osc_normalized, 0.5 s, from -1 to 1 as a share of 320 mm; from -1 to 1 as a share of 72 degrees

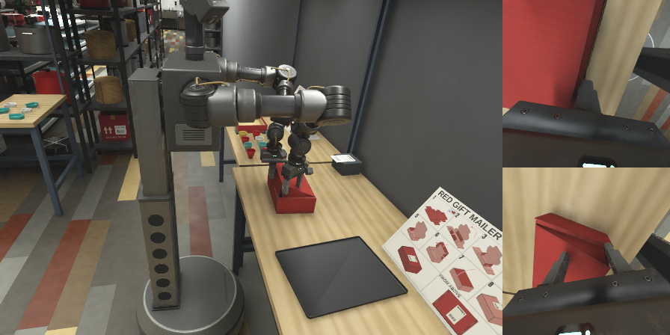R 436 -86 125, 1 6 -100, -85 -53 -4, 66. L 379 52 104, -1 -7 -100, -100 0 1, 0. Base. Camera 77 -1100 787, 15 86 -48, 99 -14 6

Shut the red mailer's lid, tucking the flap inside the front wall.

[0.067, -0.020, -0.078, -0.034, -0.019, 0.654, -0.20, 0.019, 0.350, 0.095, -0.002, -0.006, 0.000, 0.45, 0.000, 0.000, 0.000]
